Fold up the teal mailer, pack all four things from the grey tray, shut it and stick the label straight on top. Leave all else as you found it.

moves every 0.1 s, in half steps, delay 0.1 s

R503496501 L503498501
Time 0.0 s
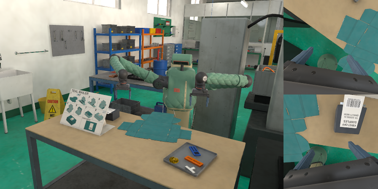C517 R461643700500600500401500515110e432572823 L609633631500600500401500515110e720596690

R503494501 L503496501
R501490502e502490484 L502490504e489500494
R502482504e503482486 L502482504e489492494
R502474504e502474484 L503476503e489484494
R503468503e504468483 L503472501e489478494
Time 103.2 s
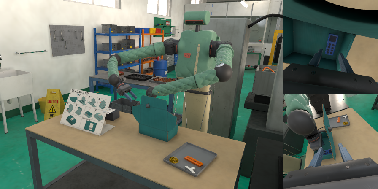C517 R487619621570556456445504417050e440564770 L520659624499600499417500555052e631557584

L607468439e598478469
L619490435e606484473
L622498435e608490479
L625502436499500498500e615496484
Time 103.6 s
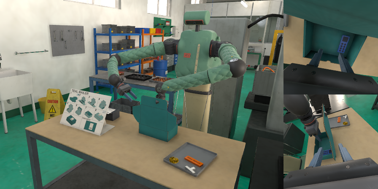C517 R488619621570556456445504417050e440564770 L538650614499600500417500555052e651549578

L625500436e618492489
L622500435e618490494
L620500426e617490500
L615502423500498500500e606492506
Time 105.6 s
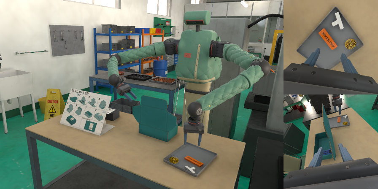C517 R487619621570556456445504417050e440564770 L571657528500600500401500513068e678550575

L393504492498486501500
L442506500
L488504501497498500503
hold
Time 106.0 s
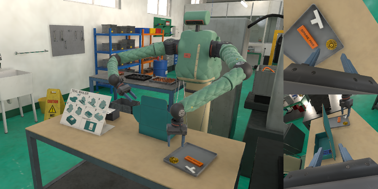C517 R487619621570556456445504417050e440564770 L550659526500600500400500503068e657554577

hold
hold
hold
hold
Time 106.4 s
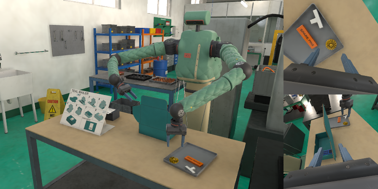C517 R488619621570556456445504417050e440564770 L550659526501600499400501503071e656554577

L501498502
hold
hold
hold
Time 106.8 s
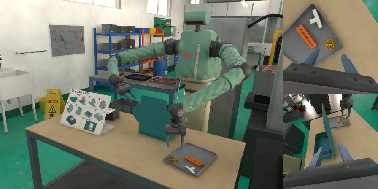C517 R487619621570556456445504417050e440564770 L549659526501600499400501503071e656554577

hold
L502530503501490502500
L504562505501480502500
L505578506500482500500
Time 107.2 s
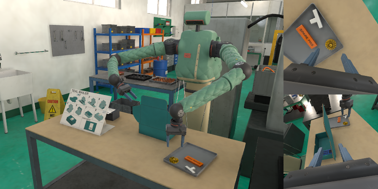C517 R488619621570556456445504417050e440564770 L549660526500600499400500501071e656555578

L501562502e455550520
L501546502498498501500e457540516
L504536502
L505530503
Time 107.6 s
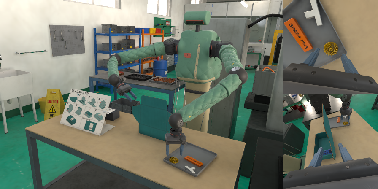C517 R487619621570556456445504417050e440564770 L549675526500600500400500493071e652563580

L503524500
L503520500
L503516500
L503508500
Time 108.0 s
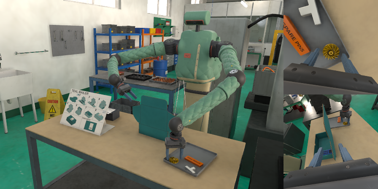C517 R488619621570556456445504417050e440564770 L549681527500600499400500493071e650567581

hold
L504496502
hold
hold
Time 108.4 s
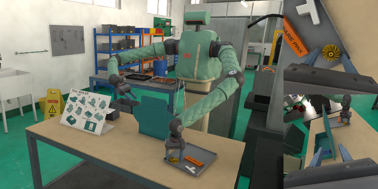C517 R487619621570556456445504417050e440565770 L549682527500600499400500493071e650568582

hold
L503496500500500500460
L501496502500500500460
L501496502500500500460
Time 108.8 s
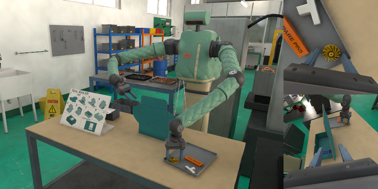C517 R487619621570556456445504417050e440565770 L550682527500600499400500493058e650568582

L503498500500500500490
L504498502500500500490
L504498502500500500490
hold
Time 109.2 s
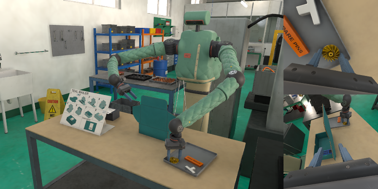C517 R487619621570556456445504417050e440565770 L549682527500600499400500493054e650568582

hold
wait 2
L503456500
L504414502e500460490
L507386499500498500500e509444485
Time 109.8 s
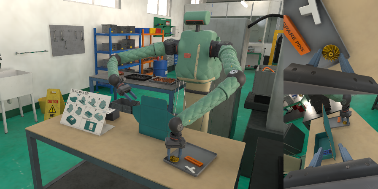C517 R487619621570556456445504417050e440565770 L550678526500600499400500493054e651567581

L516390505500496500500e517448486
L549402507500490500500e546454484
L580420511500484500500e576458487
L612448514503478500500e599472491
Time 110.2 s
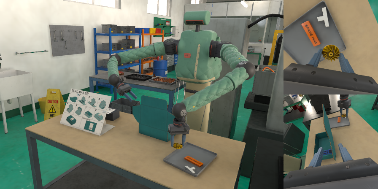C517 R487619621570556456445504417050e440564770 L556657528500600498401500488054e661553577

L630470518503474500500e609482496
L637488520502472499500e605488502
L641492522500470500500e609490506
L639494528500468500500e612494514
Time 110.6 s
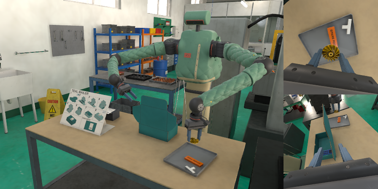C517 R488619621570556456445504417050e440564770 L581652531501600499405500470054e686546575

L628494540502468499500e603496518
L600492566502464499500e586496519
L557494595503462500500e554498514
L510494617500464500500
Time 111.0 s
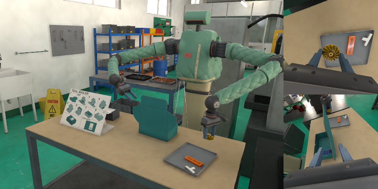C517 R488619621570556456445504417050e440564771 L603651542500600499414500448054e711542579

L471494625500468500500
L448496632502470499500e461514490
L445494627502472499500e449512487
L441494622500474500500e438514485
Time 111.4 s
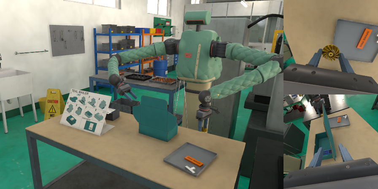C517 R488619621570556456445504417050e440565770 L598650566501600499429500430054e714542580

L435494622501474502500e429516484
L431494610501480502500e416518484
L421494600500484500500e404520484
L412496586500490500500e391522487
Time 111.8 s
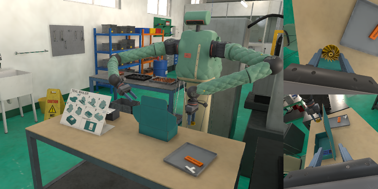C517 R488619621570556456445504417050e440565770 L584649590501600499441500419054e702544577

L410498573500494500500e389522491
L407498563e389522495
L406496558e386522500
L405496557501500502500e387520505
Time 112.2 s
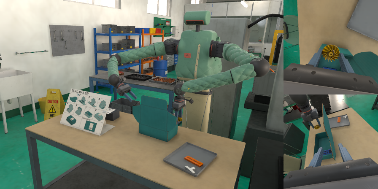C517 R487619621570556456445504417050e440565770 L564649605501600499444500417054e681548575

L402496556e385520509
L403498555e384520514
L405502554e388526519
L423526545e405532521
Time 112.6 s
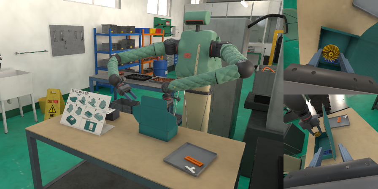C517 R487619621570556456445504417050e440565770 L544649616501600500444501417054e659550577

L451554531
L477576516
L495584504
L504586499e481556518
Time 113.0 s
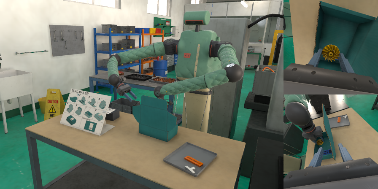C517 R487619621570556456445504417050e440565770 L534661621501600500444501417054e645558580

L506586501e481552518
L502572503e478546517
L501558502e482542516
L501536502
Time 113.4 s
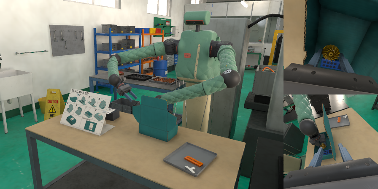C517 R488619621570556456445504417050e440565770 L534678621501600500444500417054e642568583

L504520499
L503506500
hold
hold
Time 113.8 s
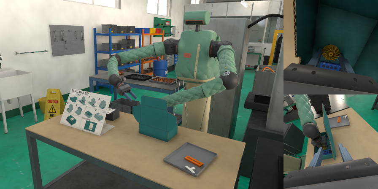C517 R487619621570556456445504417050e440564770 L534682621501600500444500417054e642571584

hold
L503498500500500500510
L503498500500500500509
hold
hold
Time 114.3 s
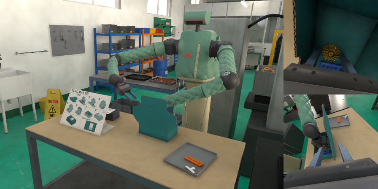C517 R487619621570556456445504417050e440564770 L534682621501600500444500417063e642571584

L504492502
L504474502
L503452500
L503422500e497460490
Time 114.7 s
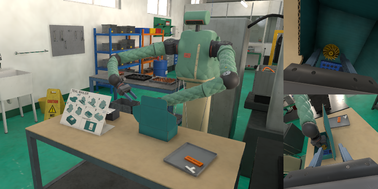C517 R487619621570556456445504417050e440564770 L534679621501600500444500417063e642570584

L503400500e502446486
L504384499e506442485
L516392495e519450485
L552418475e551456481
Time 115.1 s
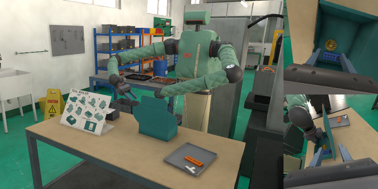C517 R487619621570556456445504417050e440564770 L535659621501600500444500417063e645559581

L588452454e585468479
L614480439e608480482
L621494434e614486487
L622500435e616490493
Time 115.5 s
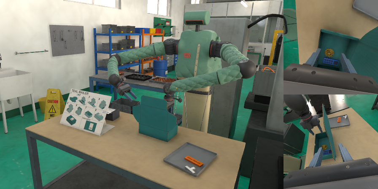C517 R487619621570556456445504417050e440564770 L549651613500600500444500417063e662551576

L618502436e611494499
L613502430500508500500e609486503
L606502422499516498500e602484507
L594502416499526498500e586486509
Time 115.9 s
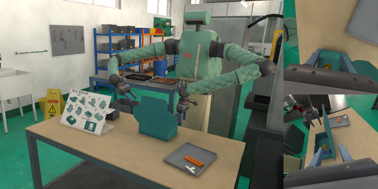C517 R487619621570556456445504417050e440564770 L576651597500600500441500419063e688548576

L579504416500532500500e564494511
L561504419500536500500e545494508
L546504426500538500500e526492505
L534504433500538500500
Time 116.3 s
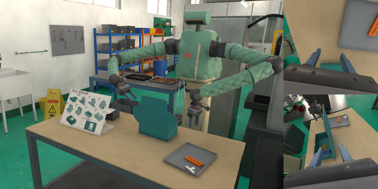C517 R488619621570556456445504417050e440564770 L591653580500600500425500434063e705544578

L531502433499540498500
L528500438499538498500
L525502438500538500500
L523502439500538500500
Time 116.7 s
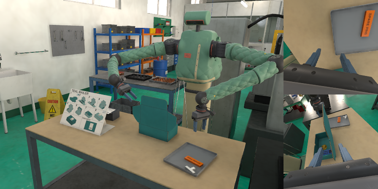C517 R487619621570556456445504417050e440565770 L596654566501600499409500458063e710543579

L522504437500538500500e490498497
L516502439500538500500
L509502440500538500500
L504502441498540501500
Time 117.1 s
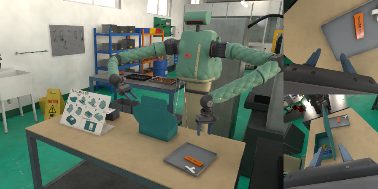C517 R488619621570556456445504417050e440565770 L600655555501600500402500480063e711542579

L499502440498538501497
L491500443500538500500
L486500443500538500497e451510490
L480502445498538501500e446510489
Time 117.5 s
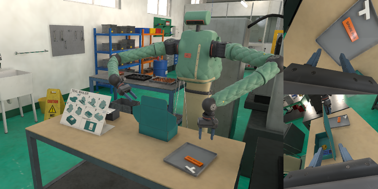C517 R488619621570556456445504417050e440565770 L598656541500600500401500511060e708543578

L476500443497538500500e441514490
L469500448499538498500e434520490
L464500447500538500500e430522491
L459502448498538501500e425522492
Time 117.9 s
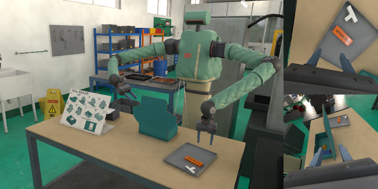C517 R488619621570556456445504417050e440564770 L593656529500600500407500538060e699544577

L461500447498538501500
L461500447500538500500
L461502447500540500500
L459500448498538501500
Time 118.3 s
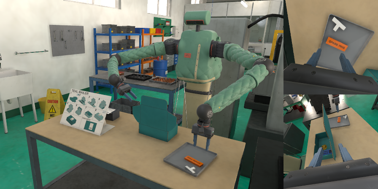C517 R487619621570556456445504417050e440564770 L584657518500600500421500562060e687547576

L461498447498538501500e410530502
L462502448497538500500e405530505
L463500450497536500500e401534506
L478504469498524501500
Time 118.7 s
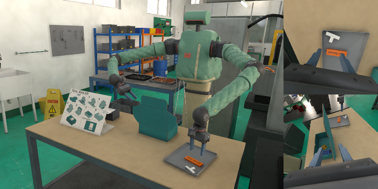C517 R487619621570556456445504417050e440564770 L575658507500600500441500581060e674551576

L494504489
hold
L504498502
hold
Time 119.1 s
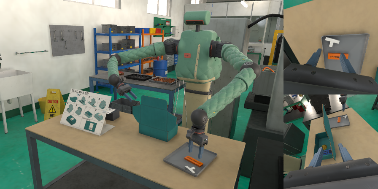C517 R488619621570556456445504417050e440564770 L573659504499600500447500585060e668553576

hold
hold
hold
L500530503500502500476
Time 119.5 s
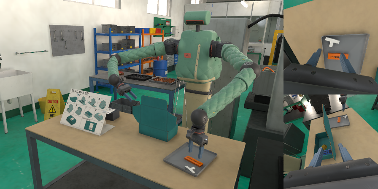C517 R487619621570556456445504417050e440564770 L573659504499600499447500585060e668554576

L497560505500506500473
L497576505
L498564501500504500500e442556520
L501550502
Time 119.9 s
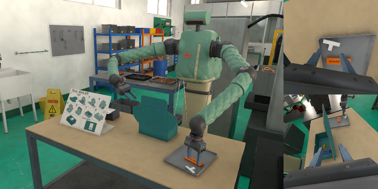C517 R487619621570556456445504417050e440564770 L572671504499600500449500586060e664560578

L502536503
L506528501
L504522502
L502520503
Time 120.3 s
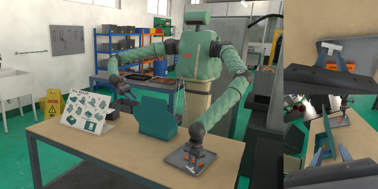C517 R488619621570556456445504417050e440564770 L572679504499600500450500587033e660566579

L502518503
L501508502
hold
hold
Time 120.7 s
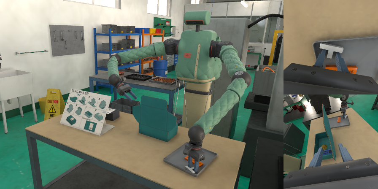C517 R487619621570556456445504417050e440564770 L572683505499600500450500587033e659569580

hold
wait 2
L503496500500500500467
hold
hold
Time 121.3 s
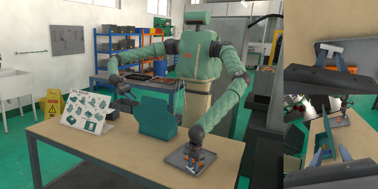C517 R487619621570556456445504417050e440564770 L572682505499600500450500586027e659569580

hold
hold
hold
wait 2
L504454502
